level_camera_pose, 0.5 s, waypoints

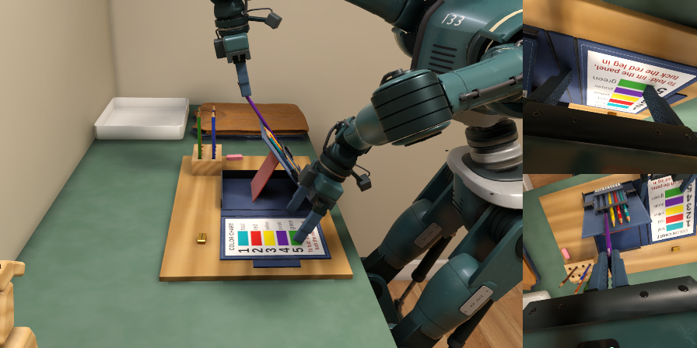R -25 291 1060, 20 98 2, 6 0 -100, 7. L 86 515 897, -48 87 -3, 6 0 -100, 109. Base. Camera 545, 1 42 91, 100 -3 0
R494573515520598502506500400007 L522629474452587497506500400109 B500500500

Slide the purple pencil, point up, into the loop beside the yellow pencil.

R496578515520598502506500400000 L522630474453588497506500400110
